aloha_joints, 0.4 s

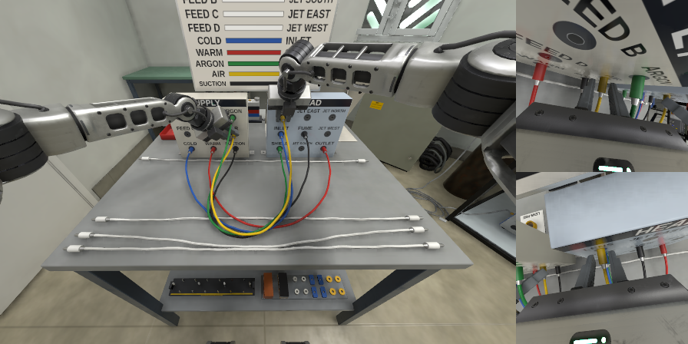R joints 106 13 -105 60 -97 64 -130, 672 -83 176, 57 0 -82, 1 -100 0, 25. L joints 93 30 -100 69 -81 35 -132, 672 93 112, 56 -48 -67, 0 -81 59, 25. Torso joints 342. Base. Head 0 40. Camera 125 0 404, 76 0 -64, 0 -100 0
[1.626, 0.523, -1.753, 1.198, -1.412, 0.608, -2.307, 0.23, 1.844, 0.227, -1.830, 1.039, -1.698, 1.124, -2.264, 0.23, 0.342, 0.000, 0.000, 0.000, 0.001, 0.701]

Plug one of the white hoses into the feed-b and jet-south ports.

[1.628, 0.518, -1.752, 1.192, -1.410, 0.612, -2.308, 0.23, 1.845, 0.227, -1.830, 1.039, -1.696, 1.127, -2.265, 0.23, 0.342, 0.000, 0.000, 0.000, 0.001, 0.700]
